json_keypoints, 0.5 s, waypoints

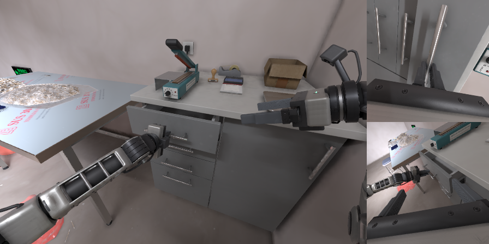R 322 -317 990, 80 41 -43, 40 -91 -11, 110. L 574 -165 792, 66 -63 -41, 29 -29 91, 12. Camera 122 -37 1148, 77 -35 -53, -41 -91 0
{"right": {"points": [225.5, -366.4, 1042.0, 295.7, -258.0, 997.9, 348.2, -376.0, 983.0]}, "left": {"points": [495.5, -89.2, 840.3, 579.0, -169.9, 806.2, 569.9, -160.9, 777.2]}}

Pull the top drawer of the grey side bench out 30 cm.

{"right": {"points": [225.1, -366.2, 1042.2, 295.4, -257.9, 997.9, 347.8, -375.9, 983.2]}, "left": {"points": [397.8, 9.4, 839.5, 478.6, -70.7, 800.0, 472.8, -64.9, 781.5]}}
